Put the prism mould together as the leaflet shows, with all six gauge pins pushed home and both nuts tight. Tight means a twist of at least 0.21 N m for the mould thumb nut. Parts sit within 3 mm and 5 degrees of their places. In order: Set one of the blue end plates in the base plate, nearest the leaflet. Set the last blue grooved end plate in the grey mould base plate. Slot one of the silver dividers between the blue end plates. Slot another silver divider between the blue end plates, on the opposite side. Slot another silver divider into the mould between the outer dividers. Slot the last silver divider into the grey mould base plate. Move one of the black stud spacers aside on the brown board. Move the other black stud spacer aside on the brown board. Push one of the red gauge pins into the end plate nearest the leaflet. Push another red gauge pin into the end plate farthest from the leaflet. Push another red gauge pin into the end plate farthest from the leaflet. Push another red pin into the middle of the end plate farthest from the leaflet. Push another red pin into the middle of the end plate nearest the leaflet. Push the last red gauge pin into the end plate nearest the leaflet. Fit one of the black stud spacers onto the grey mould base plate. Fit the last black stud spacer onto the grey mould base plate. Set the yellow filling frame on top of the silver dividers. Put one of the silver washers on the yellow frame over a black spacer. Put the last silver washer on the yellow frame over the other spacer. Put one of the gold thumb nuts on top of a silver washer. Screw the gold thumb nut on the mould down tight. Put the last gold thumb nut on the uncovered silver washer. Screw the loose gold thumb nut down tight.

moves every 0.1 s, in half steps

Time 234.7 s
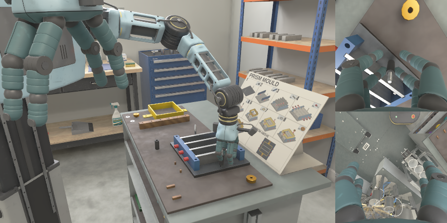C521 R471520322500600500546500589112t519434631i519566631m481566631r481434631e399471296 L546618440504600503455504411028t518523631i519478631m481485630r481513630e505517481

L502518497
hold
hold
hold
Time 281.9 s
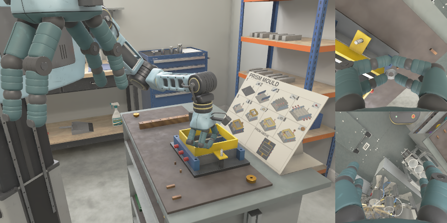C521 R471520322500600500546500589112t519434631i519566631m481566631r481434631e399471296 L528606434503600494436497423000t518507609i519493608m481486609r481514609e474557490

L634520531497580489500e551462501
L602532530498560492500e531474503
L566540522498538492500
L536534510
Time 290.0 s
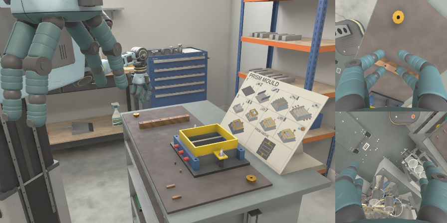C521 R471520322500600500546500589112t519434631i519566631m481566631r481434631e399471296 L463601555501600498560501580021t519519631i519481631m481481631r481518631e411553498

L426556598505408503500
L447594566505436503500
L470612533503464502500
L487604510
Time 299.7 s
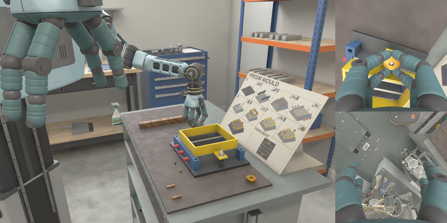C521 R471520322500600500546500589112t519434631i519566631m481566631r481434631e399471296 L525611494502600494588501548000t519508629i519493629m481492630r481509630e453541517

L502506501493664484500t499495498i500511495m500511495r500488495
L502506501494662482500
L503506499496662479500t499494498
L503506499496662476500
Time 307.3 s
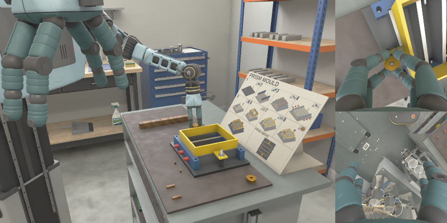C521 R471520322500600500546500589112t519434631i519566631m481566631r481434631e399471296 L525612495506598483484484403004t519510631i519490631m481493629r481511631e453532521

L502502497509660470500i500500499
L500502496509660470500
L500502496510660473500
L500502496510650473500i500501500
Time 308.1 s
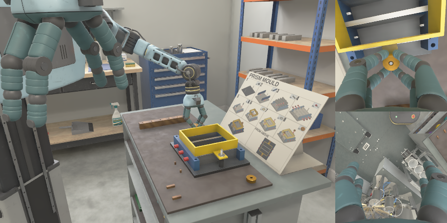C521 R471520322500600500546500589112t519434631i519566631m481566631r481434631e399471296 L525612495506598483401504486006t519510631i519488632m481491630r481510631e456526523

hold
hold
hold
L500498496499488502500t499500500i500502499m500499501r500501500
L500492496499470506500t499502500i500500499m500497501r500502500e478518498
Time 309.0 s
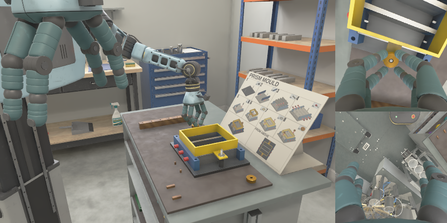C521 R471520322500600500546500589112t519434631i519566631m481566631r481434631e399471296 L525609495506598483426493433011t519514631i519486631m481486631r481514631e452531522

L500500496492346528500r500501500
L503502495490344527500
L502504497489344529500
L502502497490344527500
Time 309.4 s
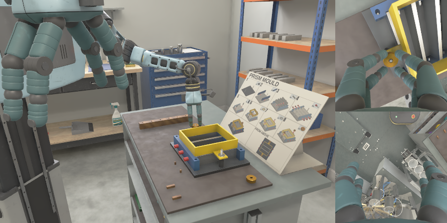C521 R471520322500600500546500589112t519434631i519566631m481566631r481434631e399471296 L525609495506598482503482402012t519514631i519486631m481486631r481514631e450536520

L500502496492344528500
L500502496492344528500
L501502494492344528500
L500502496492342528500
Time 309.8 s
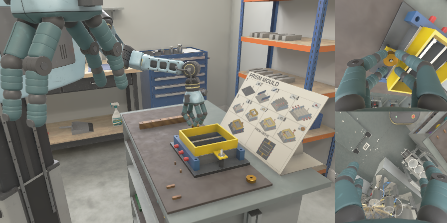C521 R471520322500600500546500589112t519434631i519566631m481566631r481434631e399471296 L525609495506598483578484440012t519514631i519486631m481486631r481514631e449541517

L502502497492342528500
L502502497490344527500
L502502497490344527500
L500502496489344529500
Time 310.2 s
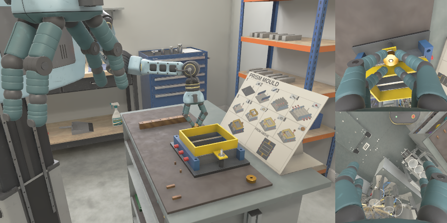C521 R471520322500600500546500589112t519434631i519566631m481566631r481434631e399471296 L525609495506598482598497521012t519514631i519486631m481486631r481514631e447547513

L500502496491344530500
L500502496491344530500
L503502495492344528500e491546457
L502502497492344528500
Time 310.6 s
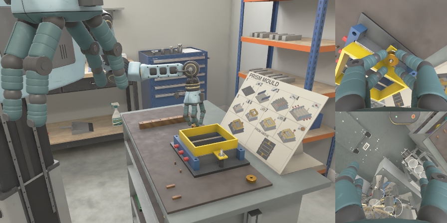C521 R471520322500600500546500589112t519434631i519566631m481566631r481434631e399471296 L525608495506598483547513587012t519514631i519486631m481486631r481514631e446553508

L500502496492344528500
L500504496490344527500
L500508496490344527500
L500512496489344529500e498522468
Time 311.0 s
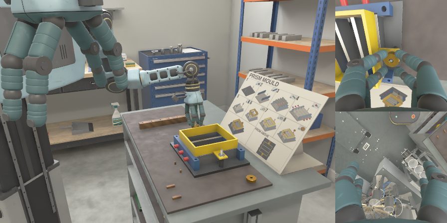C521 R471520322500600500546500589112t519434631i519566631m481566631r481434631e399471296 L525609495507598482463519591012t519514631i519486631m481486631r481514631e446561499

L500518496491344530500e502520471
L502520497492352528500
L502516497495392520500
L500510496497438512500
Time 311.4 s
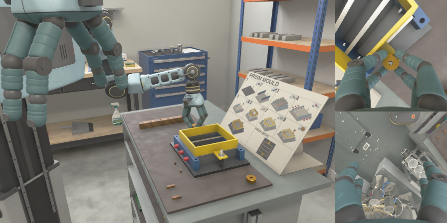C521 R471520322500600500546500589112t519434631i519566631m481566631r481434631e399471296 L525611494506598482409513540012t519514631i519486631m481485631r481514631e447565493

L502506497500474504500
hold
L501502498
Li500501500
L499500497503528495500t500497499i500503499m500502499r500498499
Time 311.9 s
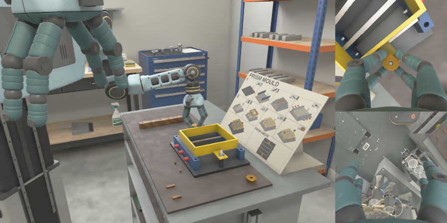C521 R471520322500600500546500589112t519434631i519566631m481566631r481434631e399471296 L525612495506598483407512534013t519514631i519485631m481485631r481514631e447565492

L500500496506574487500t500493497i500510496m500510496r500490496
L500502496508618479500t500488495i500518492m500517493r500483493
L501502498509644475500t500488495i500520491m500518492r500481492
L501500498508656472500t500489495i500519491m500517492r500483492
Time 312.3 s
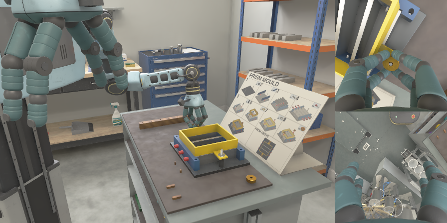C521 R471520322500600500546500589112t519434631i519566631m481566631r481434631e399471296 L525612494506598483436517575001t519507629i519490629m481492629r481508629e446561498

L499500497508660472500m500517492r500484492
L499500497510660473500m500516492e497452555
L499500497510660473500t499493497i500516493m500514493r500486493
L499500497511660471500t499494498i500514494m500512494r500487494
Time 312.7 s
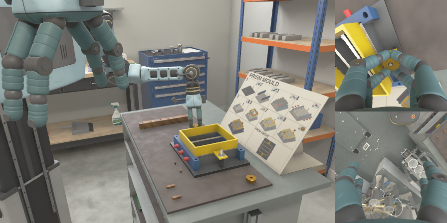C521 R471520322500600500546500589112t519434631i519566631m481566631r481434631e399471296 L525612494505598483518516597000t520505628i519492629m481493629r481508629e447554507

L499500497509660470500t499496499i500512495r500488495
L500500500509660470500i500511496m500510495r500489495
L500500500509660470500t499497499i500509496m500509495r500490495e501458533
L501500498509662470500t499498500i500507498m500507497r500492496
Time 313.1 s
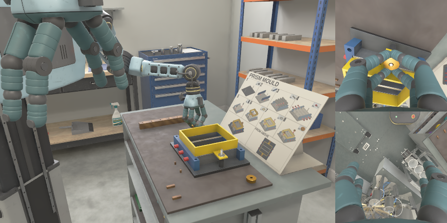C521 R471520322500600500546500589112t519434631i519566631m481566631r481434631e399471296 L525612494505598483588504548000t520505628i519493629m481493630r481508630e448546514

L501500498506662471500t499499501i500505499m500505497r500493497
L501500498506662471500t499500501i500504500m500504498r500495498
L501500498506660471500t499501501i500503500m500503499r500495498
L501502498508660472500t499501500i500501500m500501499r500496498
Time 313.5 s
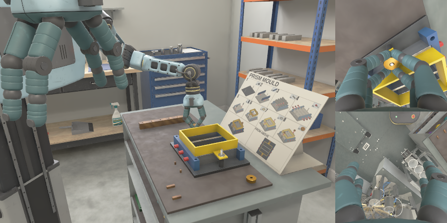C521 R471520322500600500546500589112t519434631i519566631m481566631r481434631e399471296 L524612494505598483592489463000t520507630i519493629m481493630r481510631e450540518

L502502497508660472500i500500501r500497499
L502502497508660472500t499501500i500499501m500499500r500498499
L502502497508660472500i500499501
L502502497508660472500t499501501i500499501m500498501r500498499
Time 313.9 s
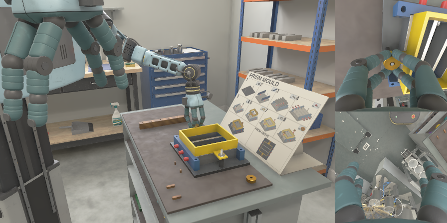C521 R471520322500600500546500589112t519434631i519566631m481566631r481434631e399471296 L525612495506598483528482406000t520509630i519492630m481493629r481510631e452534521

L502502497508660472500r500499499
L500502496508660472500t499501500i500499500m500497501
L500502496509660470500r500499500
L500504496509660470500
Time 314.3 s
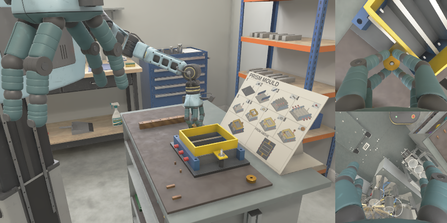C521 R471520322500600500546500589112t519434631i519566631m481566631r481434631e399471296 L525612495506598483443489418004t520510631i519490631m481493629r481510631e455529522

L500502496509660470500
L500502496507634476500
L499502497505586484500t499499500i500503499m500500501r500498499
Li500505499m500501500r500497499
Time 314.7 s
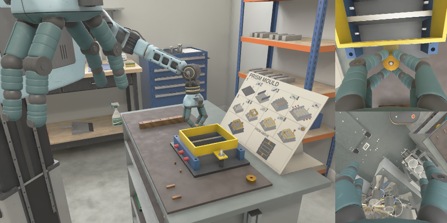C521 R471520322500600500546500589112t519434631i519566631m481566631r481434631e399471296 L525612494506598483402503480005t520510630i519488631m481492630r481510631e456526523

L499504497501514498500
Li500504498r500498499
Li500503499m500500501r500499500
L500502496499498502500t499500500
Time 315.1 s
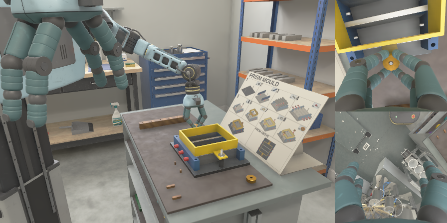C521 R471520322500600500546500589112t519434631i519566631m481566631r481434631e399471296 L525612495506598483401504486004t520509631i519489631m481492630r481509630e456526523

L502498497499488502500t499501500i500502499m500498501r500501500
L502494497497470505500t499503500i500499499m500496500r500503500e478520498
L502488497495432511500t499504500i500498499m500495500r500504500e466538493
L499482497493392519500t499504501i500497500m500495501r500504501e464544490
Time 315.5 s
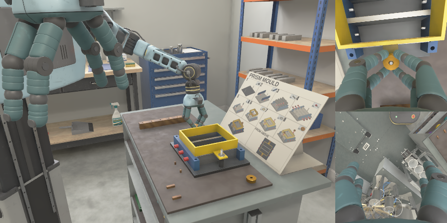C521 R471520322500600500546500589112t519434631i519566631m481566631r481434631e399471296 L525611495506598483404501473009t519512631i519487631m481489630r481511630e455528523

L499484497493364524500t499503500i500498500m500496501r500504501e467542489
L500492496490350527500t500501500m500498501
L503500495492346528500r500501500
L503502495492344528500
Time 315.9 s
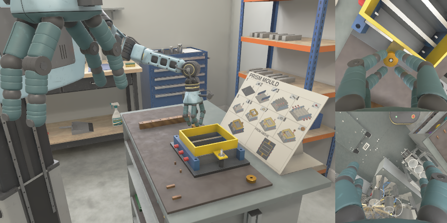C521 R471520322500600500546500589112t519434631i519566631m481566631r481434631e399471296 L524609495506598482442489420013t518515631i519486631m481486631r481515631e451534521

L502502497492344528500m500501500
L500502496490344527500
L500502496490344527500
L501502494490344527500
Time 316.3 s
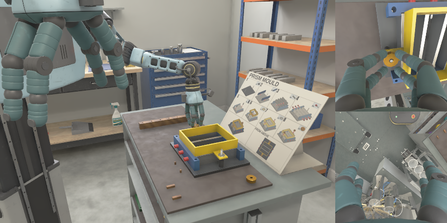C521 R471520322500600500546500589112t519434631i519566631m481566631r481434631e399471296 L525609495506598482524482405013t519514631i519486631m481486631r481514631e449538519

L501502494492344528500
L500502496491342530500
L502502497491342530500
L502502497492344528500
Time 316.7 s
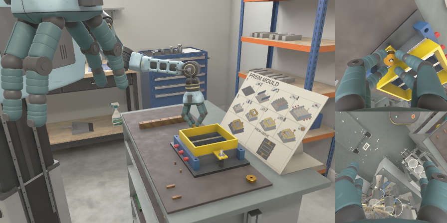C521 R471520322500600500546500589112t519434631i519566631m481566631r481434631e399471296 L525609495506598482594489469013t519514631i519486631m481486631r481514631e448544516

L502502497492344528500
L500502496492344528500
L500502496490344527500
L500502496490344527500e487546459
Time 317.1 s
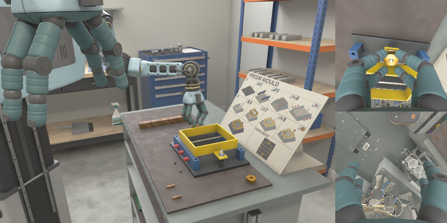C521 R471520322500600500546500589112t519434631i519566631m481566631r481434631e399471296 L525609495506598482586504551013t519514631i519486631m481486631r481514631e446550511

L502502497492344528500
L502502497491344530500
L501502494491344530500
L501504494489344529500e498544447
